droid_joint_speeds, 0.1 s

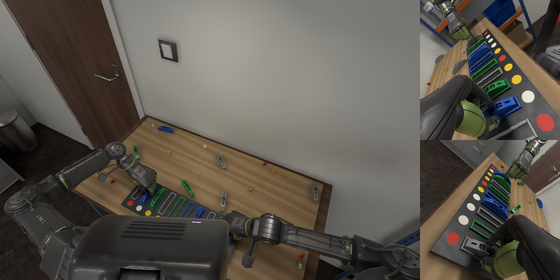R joints 79 47 -105 134 54 -40 19, 306 -38 47, 5 5 -100, 22 97 6, 4, tips 16 33 124, 17 58 125, 7 45 63, -10 43 56, -22 42 51. L joints 34 74 -43 100 115 -77 -83, 362 325 48, 0 -6 -100, 12 99 -6, 3, tips 16 -34 124, 16 -59 125, 6 -45 63, -10 -43 56, -22 -42 51. Torso joints 389. Base. Camera 8 -79 883, 63 23 -74, 33 -94 -1

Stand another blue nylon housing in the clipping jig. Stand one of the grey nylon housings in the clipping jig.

[0.00, 0.00, 0.00, 0.00, 0.00, 0.00, 0.00, 1.00, -0.006, -0.071, 0.030, -0.012, 0.075, 0.036, 0.000, 0.000, 0.000, 0.000, 0.000, 0.000, 0.000, 0.000, 0.000, 0.00, 0.00, 0.00, 0.00, 0.00, 0.00, 0.00, 1.00, -0.018, 0.079, 0.026, -0.017, -0.080, 0.035, 0.000, 0.000, 0.000, 0.000, 0.000, 0.000, 0.000, 0.000, 0.000, 0.000, 0.000, 0.000, 0.00]
